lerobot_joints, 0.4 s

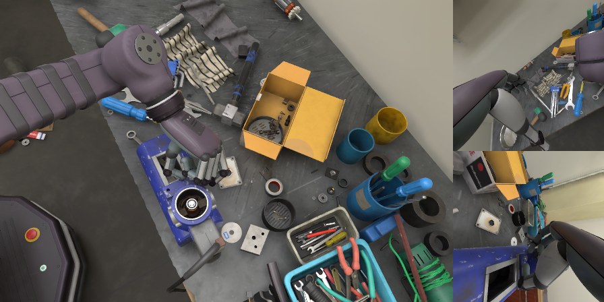R joints -27 53 -14 67 -59 84 67, 697 -207 104, -36 -45 -82, 74 -67 4, 11, tips 14 21 122, 16 60 123, 6 35 79, -9 32 70, -22 32 63. L joints -20 11 6 82 -36 63 29, 611 175 333, 0 0 -100, -100 0 0, 114, tips 15 24 137, 21 -109 141, 4 -109 140, -13 -110 136, -28 -111 118. Torso joints 278. Camera 622 -391 690, 26 33 -91, 87 -49 7
{"right_j1.pos": -26.9, "right_j2.pos": 53.2, "right_j3.pos": -13.5, "right_j4.pos": 66.7, "right_j5.pos": -59.1, "right_j6.pos": 83.6, "right_j7.pos": 66.6, "right_grip.pos": 10, "right_thumb_x.pos": 14.5, "right_thumb_y.pos": 21.0, "right_thumb_z.pos": 121.7, "right_index_x.pos": 15.9, "right_index_y.pos": 60.1, "right_index_z.pos": 123.0, "right_middle_x.pos": 6.3, "right_middle_y.pos": 34.5, "right_middle_z.pos": 79.3, "right_ring_x.pos": -9.1, "right_ring_y.pos": 32.5, "right_ring_z.pos": 69.8, "right_little_x.pos": -22.5, "right_little_y.pos": 32.0, "right_little_z.pos": 62.6, "left_j1.pos": -20.5, "left_j2.pos": 11.1, "left_j3.pos": 5.9, "left_j4.pos": 81.6, "left_j5.pos": -36.3, "left_j6.pos": 63.2, "left_j7.pos": 29.0, "left_grip.pos": 100, "left_thumb_x.pos": 15.0, "left_thumb_y.pos": 24.4, "left_thumb_z.pos": 137.4, "left_index_x.pos": 21.1, "left_index_y.pos": -109.2, "left_index_z.pos": 140.6, "left_middle_x.pos": 4.0, "left_middle_y.pos": -109.3, "left_middle_z.pos": 140.5, "left_ring_x.pos": -12.5, "left_ring_y.pos": -110.0, "left_ring_z.pos": 135.9, "left_little_x.pos": -28.1, "left_little_y.pos": -111.1, "left_little_z.pos": 118.1, "t1.pos": 278.0}

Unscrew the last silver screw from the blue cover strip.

{"right_j1.pos": -26.3, "right_j2.pos": 56.3, "right_j3.pos": -13.6, "right_j4.pos": 61.2, "right_j5.pos": -56.8, "right_j6.pos": 88.2, "right_j7.pos": 67.4, "right_grip.pos": 9, "right_thumb_x.pos": 18.4, "right_thumb_y.pos": 21.4, "right_thumb_z.pos": 122.6, "right_index_x.pos": 15.9, "right_index_y.pos": 59.3, "right_index_z.pos": 122.8, "right_middle_x.pos": 6.1, "right_middle_y.pos": 35.1, "right_middle_z.pos": 79.4, "right_ring_x.pos": -9.1, "right_ring_y.pos": 32.5, "right_ring_z.pos": 69.9, "right_little_x.pos": -22.5, "right_little_y.pos": 32.0, "right_little_z.pos": 62.0, "left_j1.pos": -20.5, "left_j2.pos": 11.1, "left_j3.pos": 6.0, "left_j4.pos": 81.4, "left_j5.pos": -36.2, "left_j6.pos": 63.3, "left_j7.pos": 28.9, "left_grip.pos": 100, "left_thumb_x.pos": 15.0, "left_thumb_y.pos": 24.4, "left_thumb_z.pos": 137.4, "left_index_x.pos": 21.1, "left_index_y.pos": -109.2, "left_index_z.pos": 140.6, "left_middle_x.pos": 4.0, "left_middle_y.pos": -109.3, "left_middle_z.pos": 140.5, "left_ring_x.pos": -12.5, "left_ring_y.pos": -110.0, "left_ring_z.pos": 135.9, "left_little_x.pos": -28.1, "left_little_y.pos": -111.1, "left_little_z.pos": 118.1, "t1.pos": 277.8}
